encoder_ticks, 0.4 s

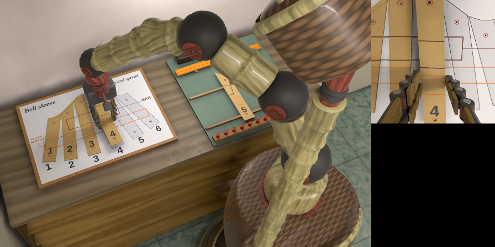R joints -22 28 28 78 0 46 37, 630 245 61, 0 0 -100, -25 -97 0, 42. Torso joints 31. Base. Camera -182 636 1291, 42 -39 -82, -66 -75 3
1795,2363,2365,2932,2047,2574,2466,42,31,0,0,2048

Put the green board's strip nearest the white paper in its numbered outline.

1802,2382,2366,2919,2054,2566,2440,41,31,0,0,2048
